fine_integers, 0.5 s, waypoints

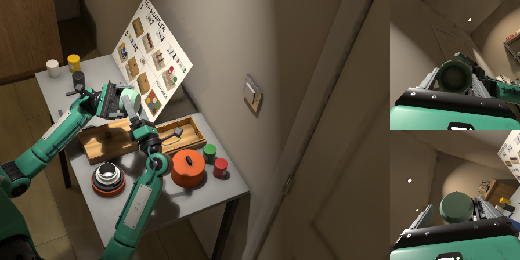R 619 59 312, 23 89 39, 56 21 -80, 110. L 611 77 308, 10 -78 62, -70 -50 -51, 78. Camera 2 -720 1418, 48 41 -78, 72 -69 9
61948,5868,31215,-11833,-1589,-6779,11000,61081,7738,30785,5473,-10063,22027,7824

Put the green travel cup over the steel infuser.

61960,5869,31196,-11892,-1536,-6789,6659,61085,7747,30804,5467,-10057,22032,6846
